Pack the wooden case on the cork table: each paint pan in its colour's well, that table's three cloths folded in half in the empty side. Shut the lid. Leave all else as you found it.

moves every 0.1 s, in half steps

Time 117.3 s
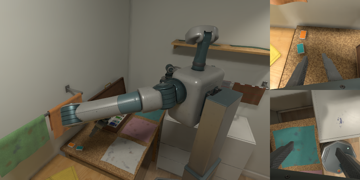C527 R583681586500600500575500434128e667632580 L427707466447584507513499599043e434611393

L426508395500482498500
L424530422
L424552453
L430566480
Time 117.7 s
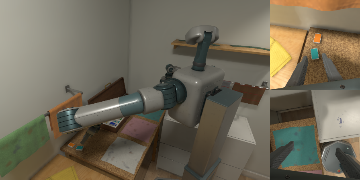C527 R583681585500600500575500434128e666632580 L415712454447585504506499600043e437609381

L438568495500498500500e498522527
L453564500
L469560500
L485552499
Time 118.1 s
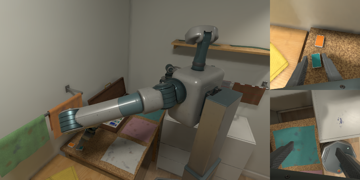C527 R583681586500600500575500434128e666632580 L407724454447585503505499600043e437614385

L494544499
L500532498
L500522500
hold
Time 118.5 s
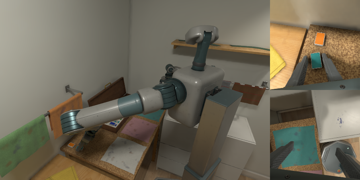C527 R583681586500600500575500434128e666632580 L407728454447585503505499600043e437616387

hold
L502500500
L502498498500500500497
L502498498500500500497
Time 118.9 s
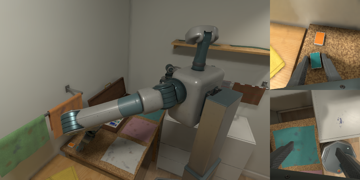C527 R583681586500600500575500434128e666632580 L407729454447585503506499600040e437617387

L502498498500500500497
hold
L502498500500500500497
hold
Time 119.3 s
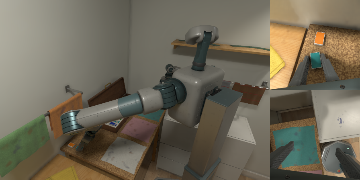C527 R583681586500600500575500434128e666632580 L407729454447585503505499600035e437617387

L502498500500500500497
hold
L500498498500500500497
hold
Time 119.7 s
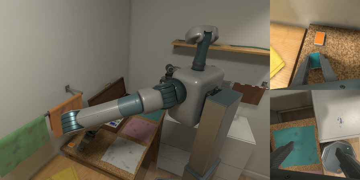C527 R583681586500600500575500434128e666632580 L407729454447585503506499600030e437617387

L500498498500500500497
hold
L502498500500500500497
L502498500500500500497
L502498500500500500497
L502498500500500500497
L502498500500500500497
L502498500500500502497
L502498498500500502497
L502498498500500500497
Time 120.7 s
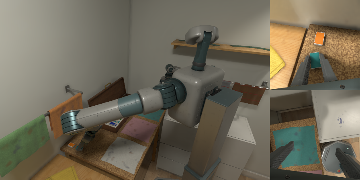C527 R583681586500600500575500434128e666632580 L407729455447585503505499600029e437617387

L502494498
L502486500500500500497
L506470499500500500497
L512450499500500500497e496474491
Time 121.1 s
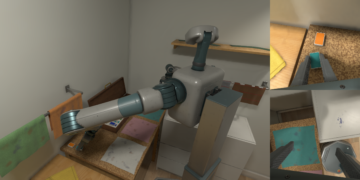C527 R583681586500600500575500434128e666632580 L407727454447585503505500600029e437616386

L526432498500500500497e496464482
L544416497500500500497
L562410501500500500497
L577412514500502500497
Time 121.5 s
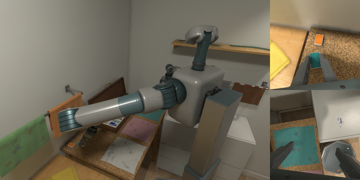C527 R583681586500600500575500434128e666632580 L412716454447585503506499600029e437611382

L582430538500506500497
L580456569498510500497e486506560
L577478592498514500497e483516594
L572492607498516500497e486524614
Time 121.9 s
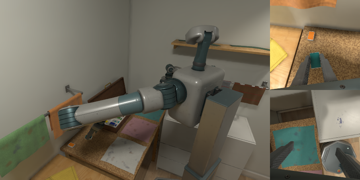C527 R583681585500600500575500434128e666632580 L425707463448585506510500599029e435610388

L571498610500516500497e490524617
L571498612500516500497e495526618
L573498609500516500497e499522619
L573498611500516500497e505526620
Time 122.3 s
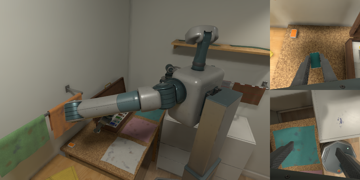C527 R583681586500600500575500434128e666632580 L436707480448585509519500598029e434614406

L573498611502516500500e511524618
L571498612502516500497e517524617
L571498612502516500497e521520616
L571498612500516500497e525518617
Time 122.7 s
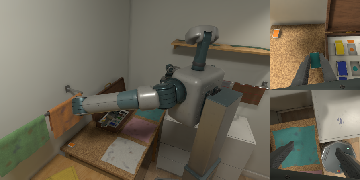C527 R583681586500600500575500434128e666632580 L447707498449585514527500596029e436618425

L571498610500516500497e531518614
L570498608500516500497e534516611
L564502599500514500500e536514601
L558508588502514500497e537518588
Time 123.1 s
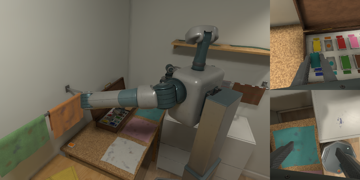C527 R584681586500600500575500434128e667632580 L458707516450585518535501594029e441620442

L545518568502510500497e533520569
L532532544502508500497
L518536525502504500497
L508532510502502500497
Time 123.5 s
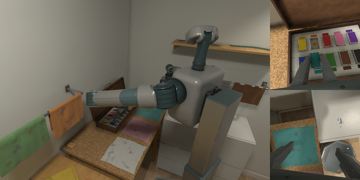C527 R584681586500600500575500434128e667632580 L464712526451585521539500592029e446625451

L502522502500500500497
L502512498500500500497
L500504498500502500497
hold
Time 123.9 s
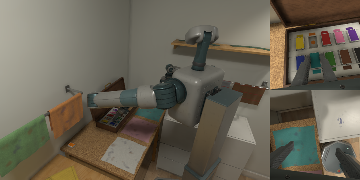C527 R584681586500600500575500434128e667632580 L464714526451585521539500592029e446626452

L500498498500500500497
hold
L500498498500500500497
L499498496500500500497
L499502496500500500497
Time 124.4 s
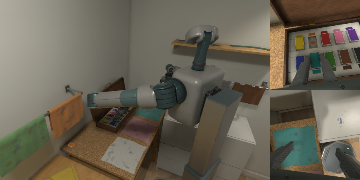C527 R584681586500600500575500434128e667632580 L464714526451585521540500592029e446626452

L499508496502498500497
L499512496502498500497
L499512496502500500497
L499512496500500500497
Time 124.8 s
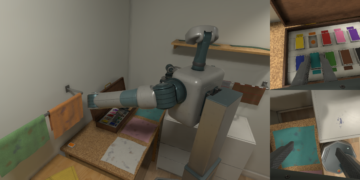C527 R584681586500600500575500434128e667632580 L464716526451585521539500592029e446627451

L499510496
L502508498
L502504498
hold
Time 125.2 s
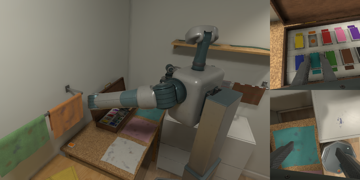C527 R584681586500600500575500434128e667632580 L464718526451585521539500592029e447628451

L500500498
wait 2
L500498498500500500497
L499498496500500500508
hold
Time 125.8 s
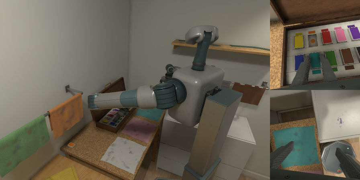C527 R584681586500600500575500434128e667632580 L464718526451585520539500592037e447628451

hold
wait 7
L500490498
L500478498e495482503
L497456497e490472500
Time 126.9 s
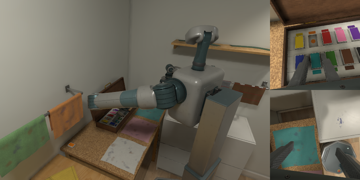C527 R584681586500600500575500434128e667632580 L464717526451585520539500592037e446627451

L494440489e482460492
L476440464502500502500e472462463
L456452436503500505500e464466436
L437472407504498507500e460474410
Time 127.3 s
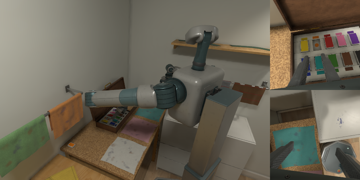C527 R584681586500600500575500434128e667632580 L461708522451584521539500592037e443621447

L426486395504498509503e461480396
L423492390504498509500e465482387
L423496388504500511500e470484382
L423496388504500511500e476484378
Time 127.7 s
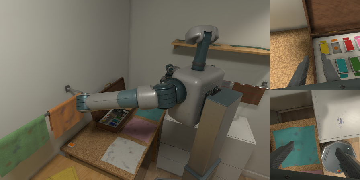C527 R583681586500600500575500434128e667632580 L449707506446581523539500592037e437618429

L423498388504498511504e479482374
L423498388504498509500e487482374
L423498388504498509500e493480375
L421496388502498510500e498476376
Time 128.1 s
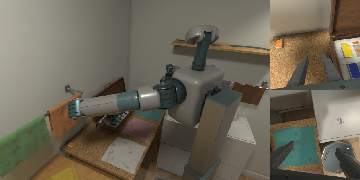C527 R583681586500600500575500434128e667632580 L437707488442578524538500592041e434615409

L423496388504498511500e503474372
L422496386504498511500e510474375
L423496388504500511503
L423498388504500509500
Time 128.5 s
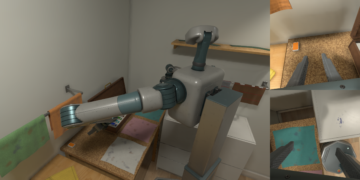C527 R583681586500600500575500434128e666632580 L424706471437574526537500593042e435611389

L422500394504500509500
L413512417502498510500e520482422
L405528447e510492463
L401542487e498504509
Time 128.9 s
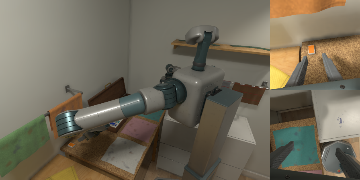C527 R583681585500600500575500434128e666632580 L411708457434570527537500593044e439608374

L401552513500500502500e490514539
L410552528
L420550529
L440550523
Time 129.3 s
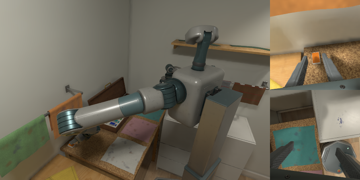C527 R583681586500600500575500434128e666632580 L395717459433570527537500593044e437611380

L459552517
L477550509
L489544504
L496534501
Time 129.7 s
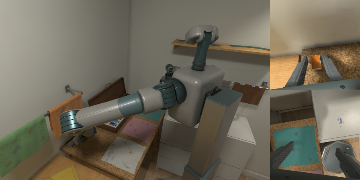C527 R583681586500600500575500434128e666632580 L390725462433570527537500593044e437616385

L500522500
L502512500
L502504500
hold
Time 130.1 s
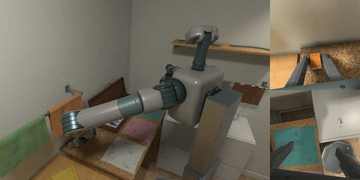C527 R583681586500600500575500434128e666632580 L389728462433570527537500593044e437618387

L502498500500500500497
L502498498
L502498498500500500497
hold
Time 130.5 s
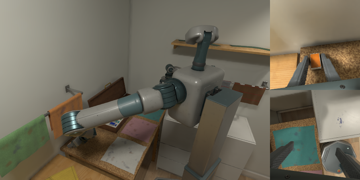C527 R583681586500600500575500434128e666632580 L389728462433570527537500593038e437618387

L502498498500500500497
hold
L502498500500500500497
hold
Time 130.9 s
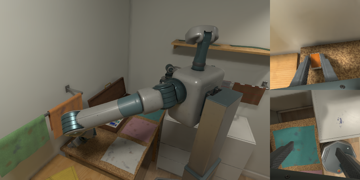C527 R583681586500600500575500434128e666632580 L389728462433570527537500593032e437618387

L502498500500500500497
hold
L502498500500500500497
hold
L502498500500500500497
L502498498500500500497
L502498498500500500497
L502498498500500500497
L502498500500500500497
L502498500500500502497e498498509
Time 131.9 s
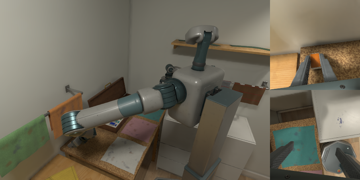C527 R583681586500600500575500434128e666632580 L390728462433570527537500593029e437618387

L502498500500500502497
L502498500500500500497
L502498500500500500497
L502498498500500500497
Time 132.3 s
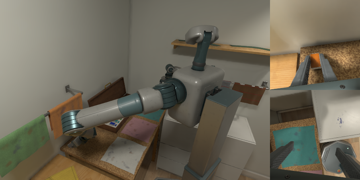C527 R583681586500600500575500434128e666632580 L390728462433569527537500593029e437617387

L502492498500500500497
L502484498500500500497
L505468497500500500497
L513452493500500500497
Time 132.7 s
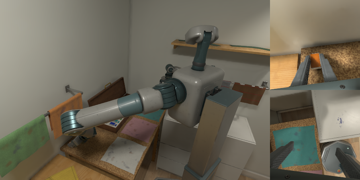C527 R583681586500600500575500434128e666632580 L390726462433570527537500593029e437616386

L532438487500500500497
L557430478500500500497e504464454
L579426469500500500497e509464445
L594426461500500500497e512468442
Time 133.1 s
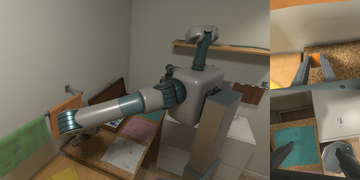C527 R583681586500600500575500434128e667632580 L398715458433570527537500593029e438611379

L599432477500500500497e510478459
L597444506502500500497e501490494
L587460545502500502497
L575476580500500500497
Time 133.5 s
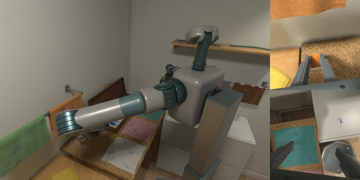C527 R583681585500600500575500434128e666632580 L413707459433569527537499593029e438608375

L565488603500502500497
L559494614500502500497e479532621
L558498616500502500497e483532630
L556498619500500500497e488530636
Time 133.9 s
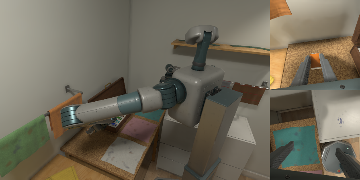C527 R583681586500600500575500434128e666632580 L422706477434570528538500592029e435613392

L556498619500500500497e496534636
L556498619500500500497e502530633
L558498618500502500497e508526631
L556496619e516528630
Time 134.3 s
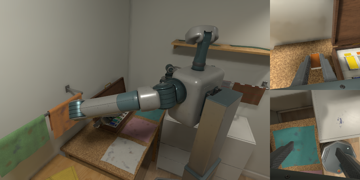C527 R583681586500600500575500434128e666632580 L431706496434570527538500592029e435618413

L556496619e521526624
L556496619e527524625
L556498617502502500500e532520622
L555498615e535518617
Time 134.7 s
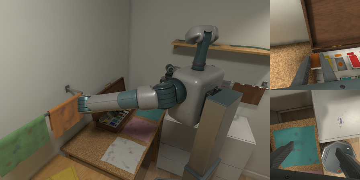C527 R583681586500600500575500434128e667632580 L440706515434570528539500592029e438622433

L551500606e537516607
L545506595
L534516574
L525530550500502500500
